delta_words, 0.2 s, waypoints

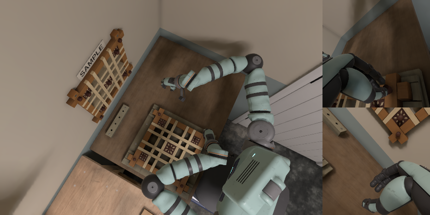R 42 980 393, 0 100 1, -88 0 47, 25, tips 13 21 105, 18 58 105, 4 58 106. L 234 1017 143, -1 100 3, 11 3 -99, 5, tips 12 -28 104, 18 -46 105, 3 -45 105. Base. Camera 1091, 0 96 28, 100 0 0

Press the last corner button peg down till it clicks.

R right 0 open 1t500500500i500501501m500500500 L left 1 down 2 close 5t500495500i500504500m500503500
